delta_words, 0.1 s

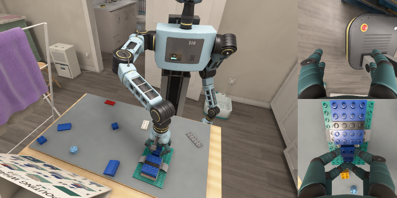R 57 607 414, 0 100 0, -94 0 35, 25, tips 19 -20 130, 19 21 131, -19 5 126, -19 -5 126. L 472 1031 892, -17 98 2, -98 -18 9, 112, tips 19 66 131, 19 -66 131, -19 -66 131, -19 66 131. Base. Camera 1499, 2 62 78, 100 -3 0

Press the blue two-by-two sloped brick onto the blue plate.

R left 1 close 14t500521491i499467483m500484490r500517491 L right 0i500500500m500500500r500500500
